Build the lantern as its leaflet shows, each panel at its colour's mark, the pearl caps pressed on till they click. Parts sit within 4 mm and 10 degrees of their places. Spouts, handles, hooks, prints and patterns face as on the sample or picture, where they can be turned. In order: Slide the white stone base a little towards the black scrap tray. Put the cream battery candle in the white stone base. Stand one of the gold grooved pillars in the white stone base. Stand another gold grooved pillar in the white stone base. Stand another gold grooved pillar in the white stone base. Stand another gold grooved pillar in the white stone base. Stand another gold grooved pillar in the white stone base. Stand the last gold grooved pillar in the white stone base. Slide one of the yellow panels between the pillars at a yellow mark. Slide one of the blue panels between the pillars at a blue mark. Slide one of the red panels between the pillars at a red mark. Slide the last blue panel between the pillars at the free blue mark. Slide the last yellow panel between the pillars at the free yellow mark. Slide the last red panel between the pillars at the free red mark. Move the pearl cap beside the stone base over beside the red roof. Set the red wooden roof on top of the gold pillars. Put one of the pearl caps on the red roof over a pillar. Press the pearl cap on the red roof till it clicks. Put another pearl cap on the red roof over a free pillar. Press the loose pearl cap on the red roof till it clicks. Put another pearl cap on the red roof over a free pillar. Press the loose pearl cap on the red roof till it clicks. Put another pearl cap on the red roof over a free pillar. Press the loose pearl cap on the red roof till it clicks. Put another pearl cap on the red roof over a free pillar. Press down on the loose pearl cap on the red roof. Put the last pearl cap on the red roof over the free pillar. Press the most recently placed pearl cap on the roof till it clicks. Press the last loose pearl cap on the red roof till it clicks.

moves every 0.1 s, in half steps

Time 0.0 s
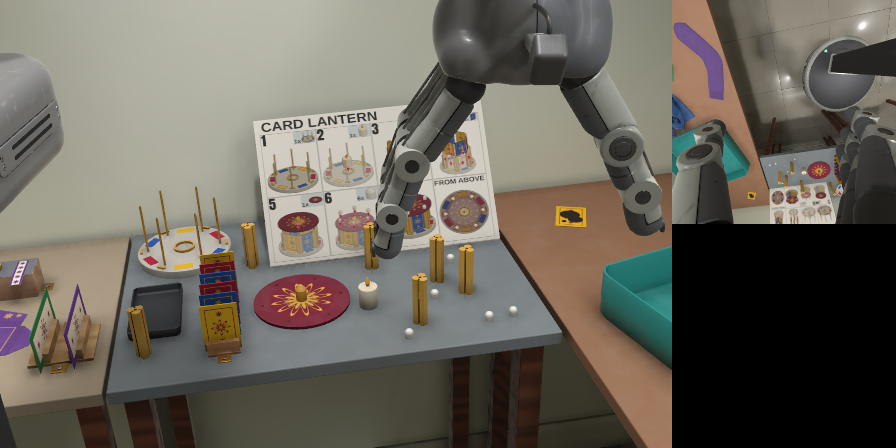C527 R529569385500600500400500507152t500408676i530590678m500590678r470590678e468456450

hold
Ri500503499r500503499
Ri500513494r500513494
Ri500520490r500520490
Ri500528483r500528483
Ri500522485r500522485
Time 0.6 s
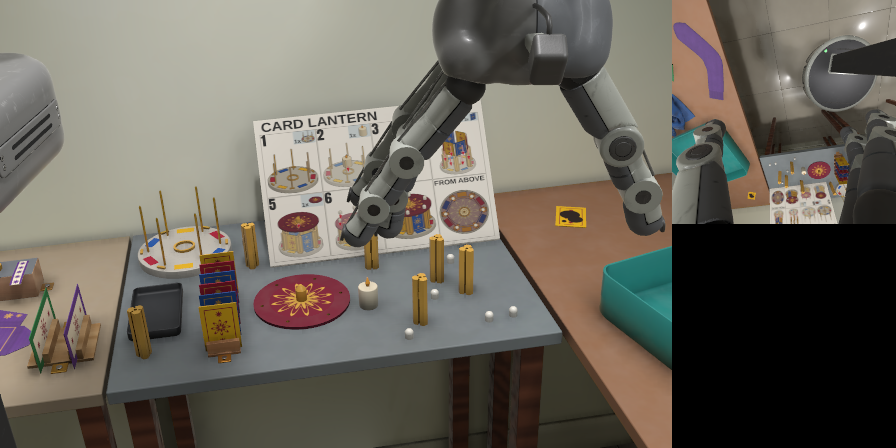C527 R529569385500600500400500507152t500407676i530615665m500590678r470615665e468456450

Ri500512491r500512491
Ri500506495r500506495
Ri500503497r500503497
Rt500501500m500499500
R492504512t500509500m500491500
R481510528t500512500m500488500
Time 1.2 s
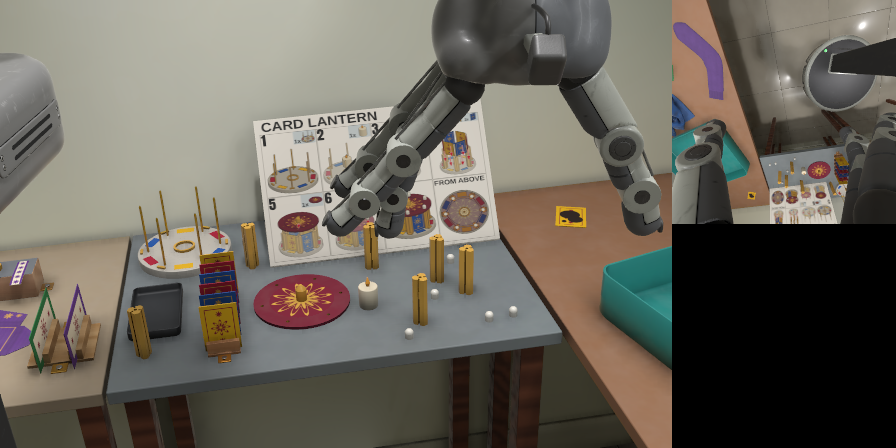C527 R528569386500600500400500507152t500410676i530621660m500587679r470621660e467456450

R468516552t500511499m500489499
R458522567500498500500t500509499m500490499
R451526577500496500500t500508500m500489500
R447530581500496500500t500507500m500488500
R446530586499494502500t500507500m500488500
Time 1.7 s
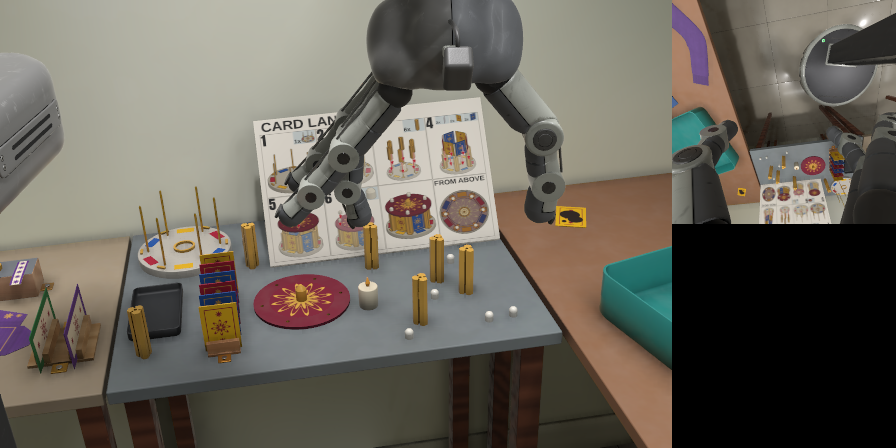C527 R517576404501600500400501505120t500425676i530621660m500568678r470621660e453456462

R445530587500492503500t500507500m500488500
R445530587502488501500t500507500m500488500
R445530584502486501500t500508500m500488500
R446530583500486503500t500509500m500488500
R446530586500484503500t500509500m500488500
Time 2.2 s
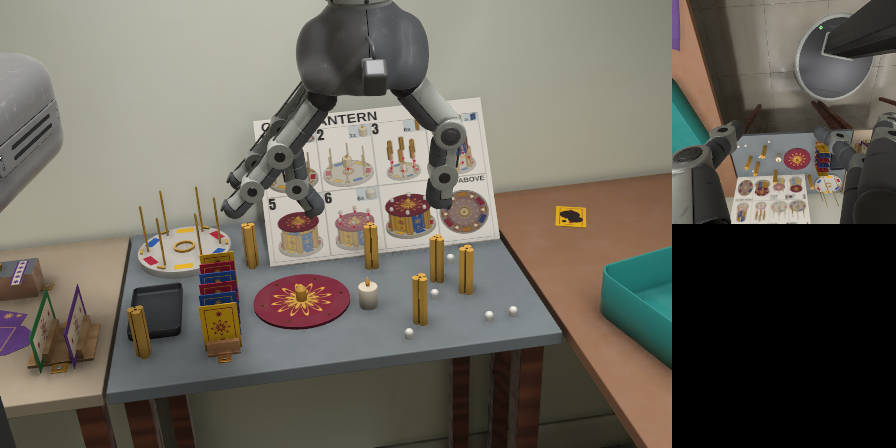C527 R501584428499600500400499494091t500435676i530621660m500550678r470621660e434458472

R446530586500480503500t500510499m500488500e435502517
R446530586502478501500t500510500m500488500
R446530586502476501500t500510500m500495500
R446530586500474503500t500509500m500495500
R448530587500470503500t500511500m500496500
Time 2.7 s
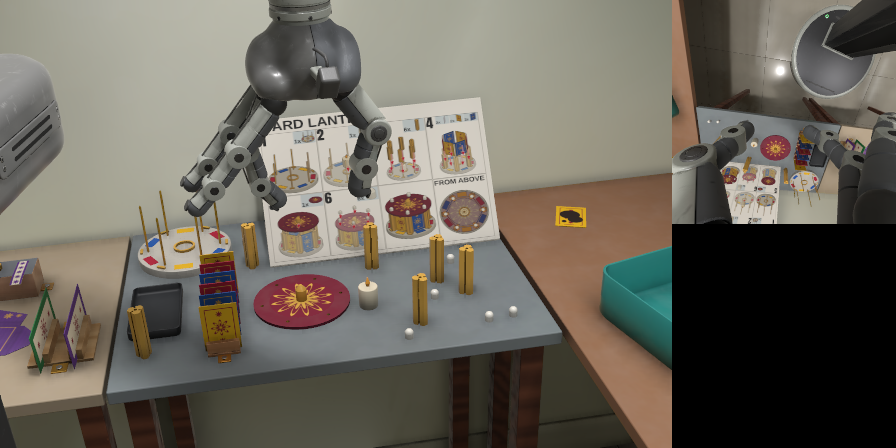C527 R486592452498600499404498473065t500448676i530621660m500537678r470621660e416460477

R446530586500468503500t500512500
R446530586500466503500t500512500
R446530586500466503500t500501500m500498500
R448530587500466503500t500507498i500501499m500486496r500501499
R449530586500466503500t500505500i500504497m500500499r500504497
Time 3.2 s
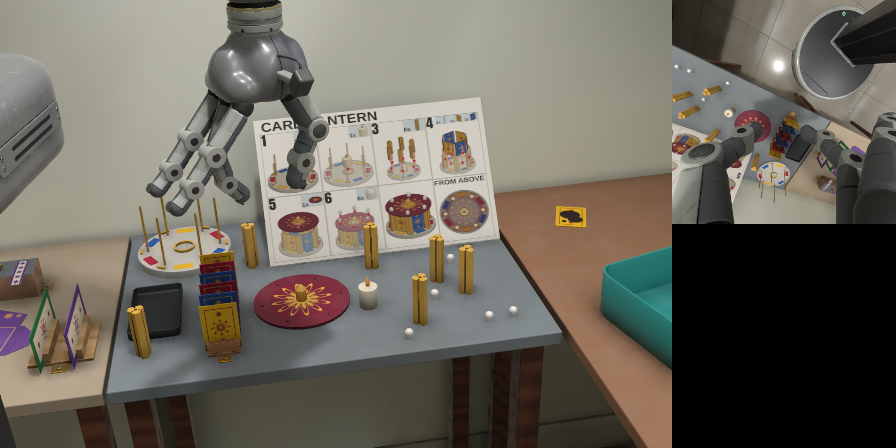C527 R471601476496600497417495444047t500459676i530621660m500530677r470621660e401465480

R447530584500466503500t500508499i500503497m500493499r500503497
R446530586500466503500t500503500i500504496m500507502r500504496
R448532587499468502500t500501500i500502498r500502498
R448532587499470502500
R448532587500470503500
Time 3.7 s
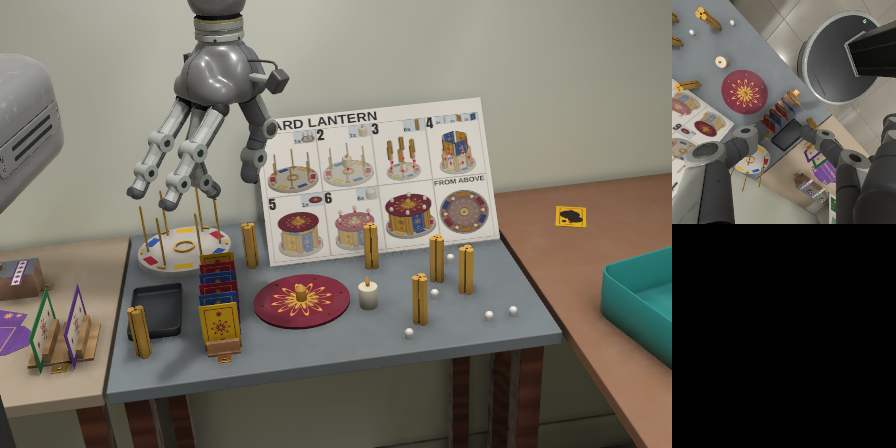C527 R457610499496600493439492421043t500465675i530624657m500532678r470624657e390473483

R446530586500470503500
R446530586500468500500
R446532586500468500500
R447534584499468502500
R449534586499466502500
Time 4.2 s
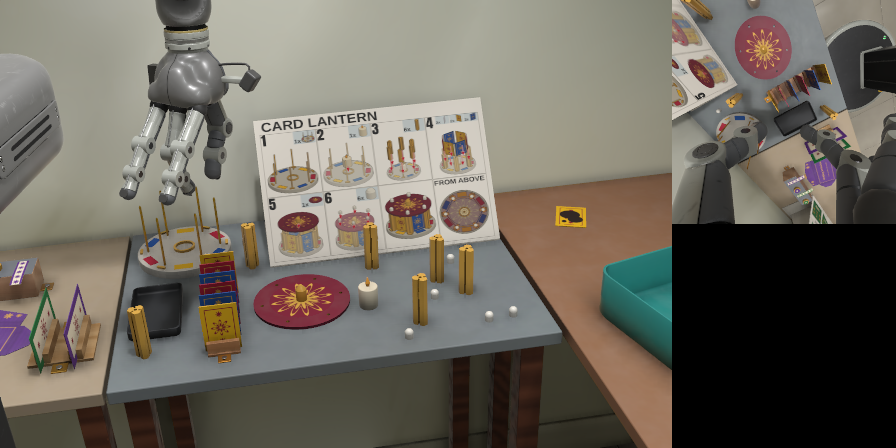C527 R442619523497599490466490407044t500465675i530625657m500532678r470625657e384485486

R446534586499464502500
R445536584500464500500
R448540577500468500500
R454542568500474500500
R464540553502482501500
